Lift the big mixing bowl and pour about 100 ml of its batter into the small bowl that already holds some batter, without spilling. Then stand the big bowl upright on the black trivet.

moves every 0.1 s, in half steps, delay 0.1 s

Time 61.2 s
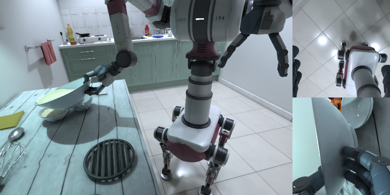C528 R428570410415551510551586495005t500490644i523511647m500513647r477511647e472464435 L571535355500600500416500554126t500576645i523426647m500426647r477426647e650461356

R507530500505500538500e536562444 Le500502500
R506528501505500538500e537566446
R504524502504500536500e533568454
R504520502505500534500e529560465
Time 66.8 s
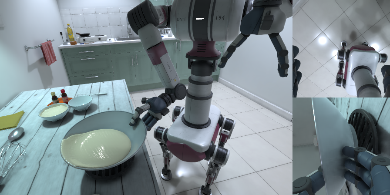C528 R483589363425527440519596519005t500490644i523511647m500513647r477511647e496501411 L571535355500600500416500554126t500576645i523426647m500426647r477426647e650461356

hold
R500494503
hold
hold
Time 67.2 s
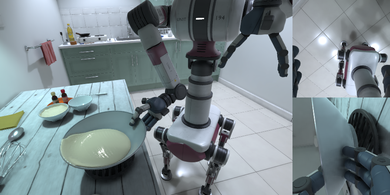C528 R483589363424527441520596518005t500490644i523511647m500513647r477511647e496501411 L571535355500600500416500554126t500576645i523426647m500426647r477426647e650461356

hold
R500502500490500510500
R499512498490502510500
R500516500490502510500
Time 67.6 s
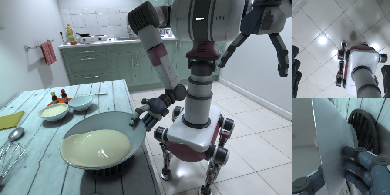C528 R483590363424526440520597517005t500490644i523511647m500513647r477511647e496502411 L571535355500600500416500554126t500576645i523426647m500426647r477426647e650461356

R498512501490502510500
R498508501
R498506501493502510500
R500500500496500505500
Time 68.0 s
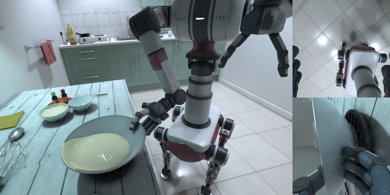C528 R483594363423526441520597516005t500490644i523511647m500513647r477511647e497507411 L571535355500600500416500554126t500576645i523426647m500426647r477426647e650461356

R501496502502498496500
R500494503504498492500
R501496502506496491500
R501498502507496490500
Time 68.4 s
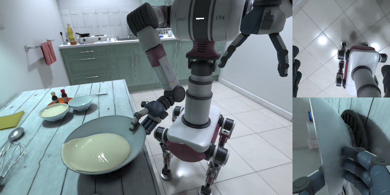C528 R482594363426534442527594521003t500491643i523509647m500511647r477509647e495503412 L572535355500600500416500554126t500576645i523426647m500426647r477426647e650461356

R500504500514496482500t500515492i500488495m500487495r500488495
R498504501511498487500t500505498i500496499m500496499r500497499
R498502501504500495500t500499500i500502500m500502500r500502500
Rt500498500i500504500m500504500r500504500
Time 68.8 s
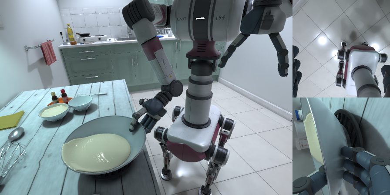C528 R482595363431545444535589529002t500491643i523508646m500510647r477508647e491497413 L572535355500600500416500554126t500576645i523426647m500426647r477426647e650461356

Rt500497500i500505500m500505500r500505500
Rt500496500i500505500m500505500r500506500
Rt500486500i500512500m500511499r500513500
Rt500477500i500518500m500516499r500518500
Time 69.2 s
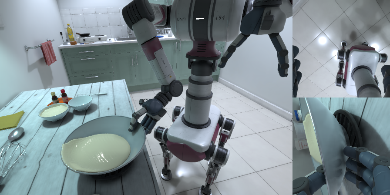C528 R482595363431546444535589529011t500487644i523513646m500516647r477514647e491497413 L572535355500600500416500554126t500576645i523426647m500426647r477426647e650461356

Rt500482501m500514500
Rt500489501
hold
Rt500499500m500501500
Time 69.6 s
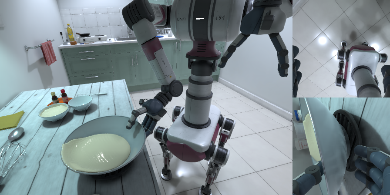C528 R482595363431545444535589529044t500468645i523530646m500530647r477530647e491497413 L572535355500600500416500554126t500576645i523426647m500426647r477426647e650461356

hold
hold
R505488504
R511474509502500499500t500496500i500504500m500504500r500504500e495474504
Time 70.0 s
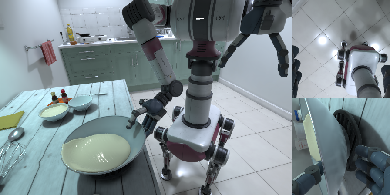C528 R482595363431545444535589529045t500468645i523530646m500530647r477530647e491497413 L572535355500600500416500554126t500576645i523426647m500426647r477426647e650461356

R522452516502500496500e489454508
R528434522504500495500t500496500m500504500r500504500
R529424523504500495500t500489500i500510500m500511500r500511500
R528420522504500495500t500482500i500517500m500517500r500517500e498424518
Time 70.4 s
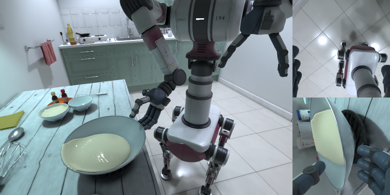C528 R487584367433549444538587531052t500465645i523534646m500534647r477534647e490488414 L572535355500600500416500554126t500576645i523426647m500426647r477426647e650461356

R527420520505500494500e493424525
R524422520505500494500e495428528
R518434514505500496500e496442525
R511454509503502498500e494464519
